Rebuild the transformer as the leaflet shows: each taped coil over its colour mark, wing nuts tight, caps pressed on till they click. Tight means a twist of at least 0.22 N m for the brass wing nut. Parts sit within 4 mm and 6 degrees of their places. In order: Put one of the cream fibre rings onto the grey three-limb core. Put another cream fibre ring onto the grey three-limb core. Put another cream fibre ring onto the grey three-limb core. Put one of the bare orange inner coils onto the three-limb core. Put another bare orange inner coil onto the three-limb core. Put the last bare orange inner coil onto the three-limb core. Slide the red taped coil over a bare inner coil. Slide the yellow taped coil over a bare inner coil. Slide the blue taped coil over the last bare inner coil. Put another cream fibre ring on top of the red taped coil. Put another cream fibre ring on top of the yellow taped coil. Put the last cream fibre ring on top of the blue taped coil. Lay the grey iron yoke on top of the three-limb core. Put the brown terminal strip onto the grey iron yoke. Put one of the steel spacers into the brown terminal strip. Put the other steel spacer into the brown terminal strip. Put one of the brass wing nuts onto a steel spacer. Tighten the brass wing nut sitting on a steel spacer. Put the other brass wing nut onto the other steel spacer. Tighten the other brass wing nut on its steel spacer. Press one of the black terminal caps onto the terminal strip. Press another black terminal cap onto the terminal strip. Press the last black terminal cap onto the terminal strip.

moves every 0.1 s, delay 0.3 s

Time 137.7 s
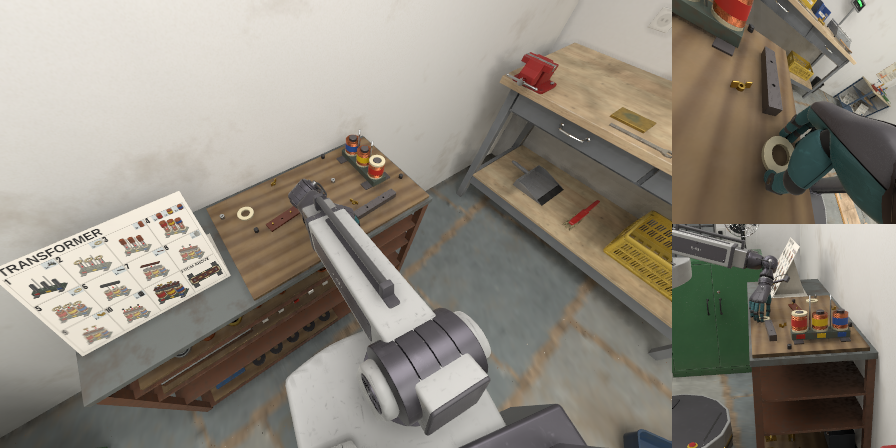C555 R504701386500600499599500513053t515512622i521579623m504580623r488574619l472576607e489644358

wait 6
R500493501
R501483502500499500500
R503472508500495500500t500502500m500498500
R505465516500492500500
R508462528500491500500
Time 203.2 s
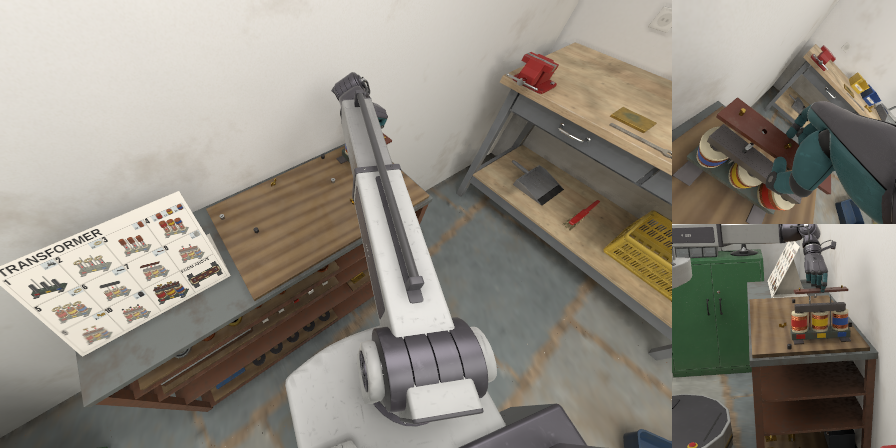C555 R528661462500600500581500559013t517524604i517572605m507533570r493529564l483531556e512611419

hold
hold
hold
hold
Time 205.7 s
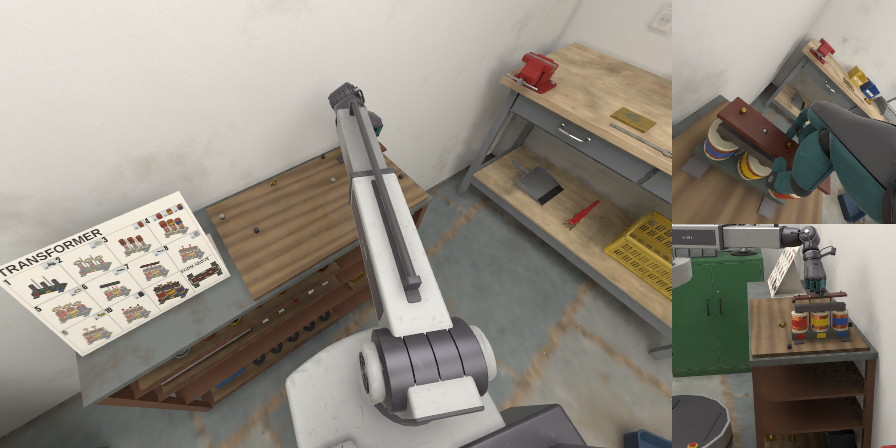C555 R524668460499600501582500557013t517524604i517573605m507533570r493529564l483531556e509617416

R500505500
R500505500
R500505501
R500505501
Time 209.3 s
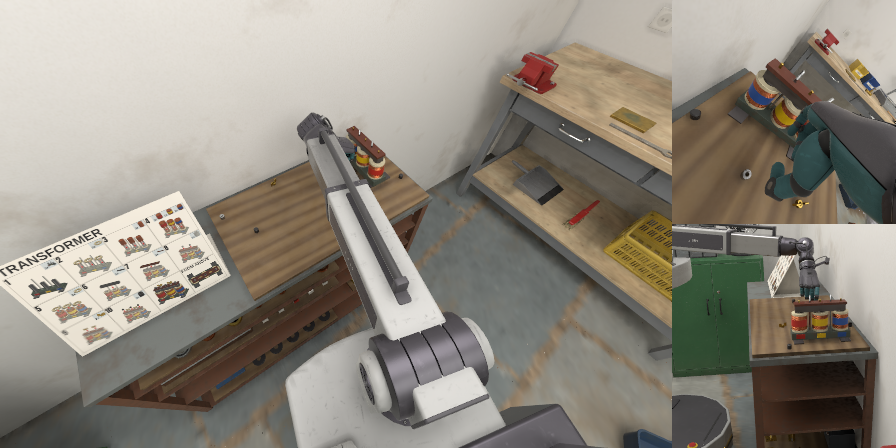C555 R500685441500600500583500557024t516518606i516578605m507537587r491531579l482532570e488632400

R498520499499500500500
R499511500
R500504500
hold
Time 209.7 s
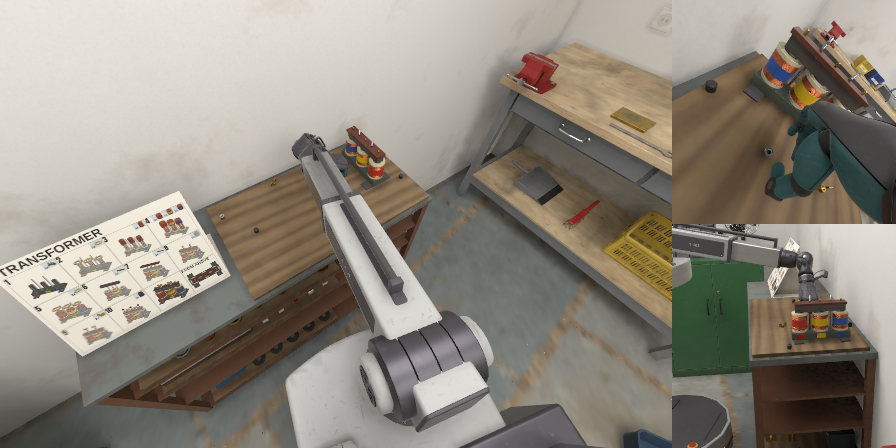C555 R497698439500600500583500556024t516518606i516578605m507537587r491531579l482532570e485642398

hold
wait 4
R498509503t501503499i501497500
R497517505t501504498i501495500
R498516505t501504498
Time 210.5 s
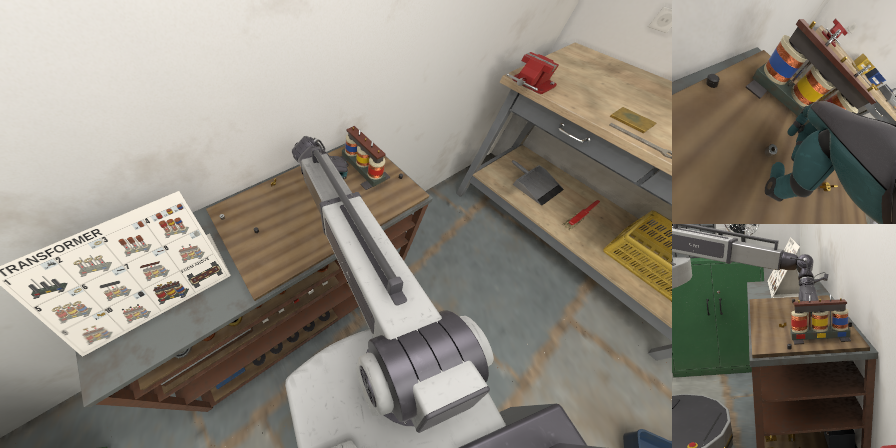C555 R497699439500600499583500556024t516518606i516578605m507537587r491531579l482532570e485643398

R499511502t500504498i500495500
R500506500t500505499i500495500
Rt500502500i500499500
Rt501505499i501495498m500499498r500500497l500500499
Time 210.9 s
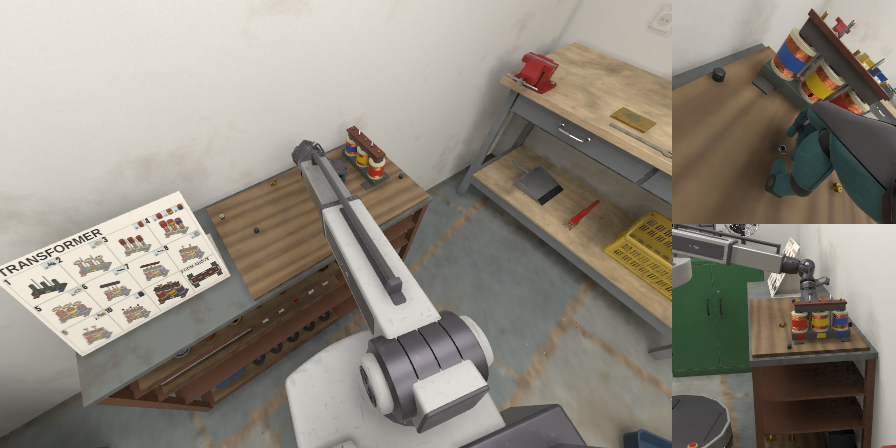C555 R496704440500600499583500556018t517522604i517574605m507537587r491531579l482532570e484649400

Rt500499500i500499500m499500500r500500499l500500501
Rt500499500l500500501
Rt500503499i500496499m500499497r501499496l501500498
Rt500502500i500498500m500500501r500500499l500500501
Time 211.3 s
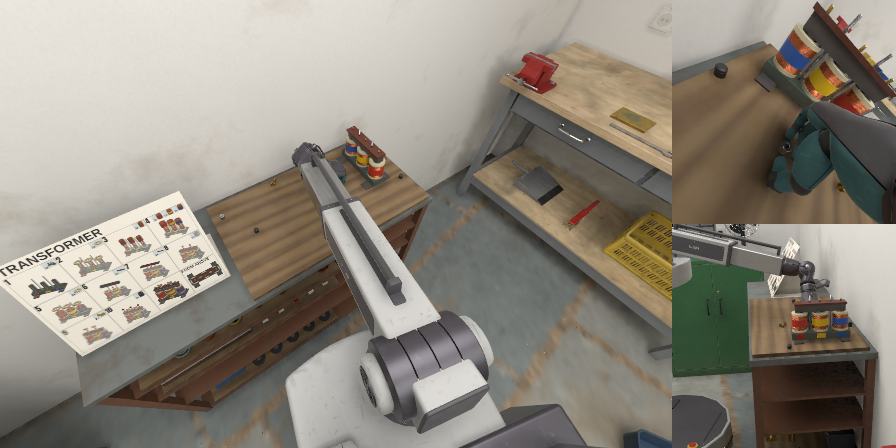C555 R495705440500600499583500556011t517526604i518569604m507536586r491532578l482532570e484649400

Rt500504500i500496500m500500501
Rt500503501i500496501m500501502r500500501
hold
Rt501503500i501495499
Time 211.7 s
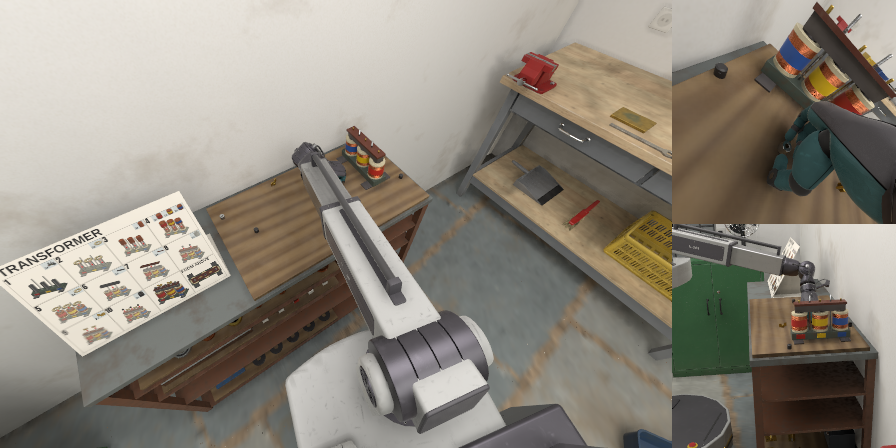C555 R495705440500600499583500556008t517528603i518567605m506536586r491531578l482532570e484649400

Rt501503500i501495499
Rt500503500i501495499
Rt500503500i501495499
Rt500500499i500498499r500500499
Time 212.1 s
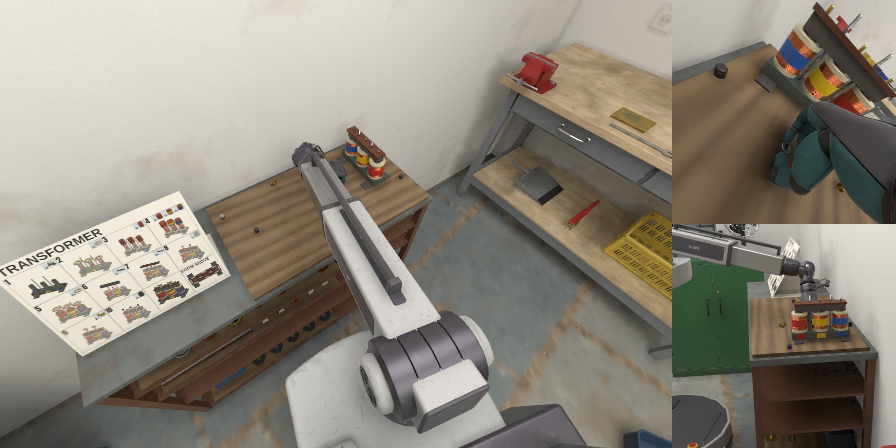C555 R495705440500600499583500556002t518532604i519561604m506536587r491531579l482532570e484649400

Rt500502498i500497498m500499497r500499496l501500498
Rt501505497i501495497m500498496l502499496
Ri501495497m500498496r500499496
Rt500507497i501493496m500498496r500499496l502500496
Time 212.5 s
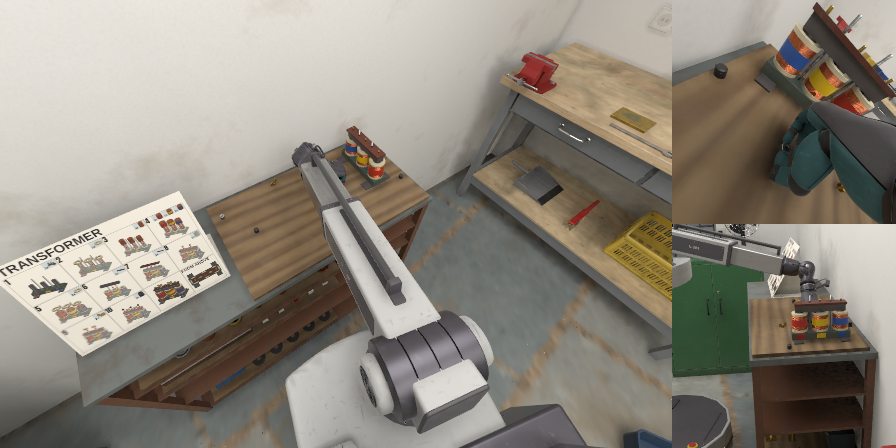C555 R495705440500600499583500556001t518532604i519559604m506536586r491531578l482532570e484649400

Ri501492496m500498496r500499496l502499496
Rm500499496r500499496l501499496
Rm500499496r500499496l501499496
R501499501t500507496m500499496r500499496
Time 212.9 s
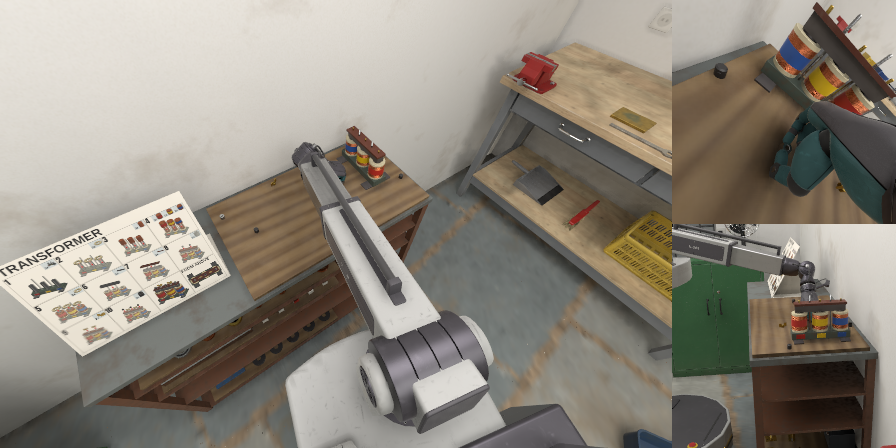C555 R495705440500600499583500556000t518534604i519559604m506534581r492530573l483531564e484649400

R501491501m500499496r500499496l501500497
R502481501m500499496r500499496
R506471502m500499496r500499496l500501498
R511462504500500501500
